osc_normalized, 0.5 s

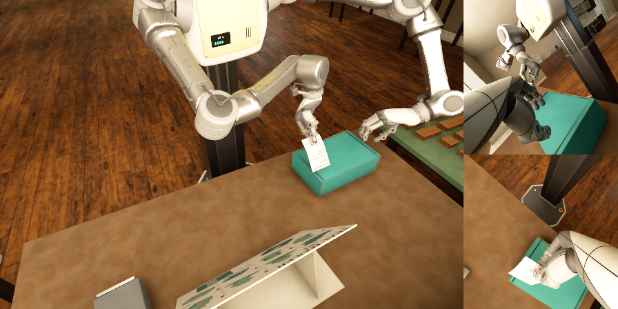R 461 122 980, 71 -2 -70, -70 0 -71, 0, tips 17 43 133, 19 55 134, 7 49 68, -11 46 60. L 522 325 950, -20 -37 -91, 43 80 -42, 42, tips 14 -22 134, 25 -80 135, 6 -80 136, -11 -81 132. Base. Camera 975 -379 1595, -67 26 -70, 43 90 -8

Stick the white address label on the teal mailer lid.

[-0.087, 0.544, -0.071, 0.000, 0.000, 0.000, 1.00, 0.000, 0.000, 0.000, 0.000, 0.000, 0.000, 0.000, 0.000, 0.000, 0.000, 0.000, 0.000, 0.000, 0.000, 0.000, 0.000, 0.000, 0.000, 0.19, 0.000, 0.000, 0.000, 0.000, 0.000, 0.000, 0.000, 0.000, 0.000, 0.000, 0.000, 0.000, 0.000, 0.000, 0.000]
